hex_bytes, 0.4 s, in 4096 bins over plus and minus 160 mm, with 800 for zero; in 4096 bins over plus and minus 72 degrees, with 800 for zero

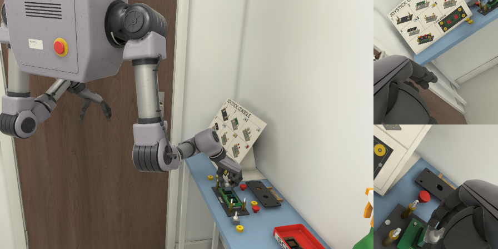R 199 628 1090, -1 100 0, 97 1 23, 21, tips 15 28 124, 22 63 126, 5 64 125, -12 42 56, -28 39 51. L -373 465 1306, 0 100 0, -94 0 -34, 96, tips 15 12 123, 26 -105 124, 5 -106 125, -16 -106 122, -40 -102 103. Base. Camera 1484, 2 34 94, 100 -6 0

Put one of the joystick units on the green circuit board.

7F081B8227C6847836EEE800800800800800800800800800800800800800800800800800800800800800000800800800800800800800800800800800800800800800800800800
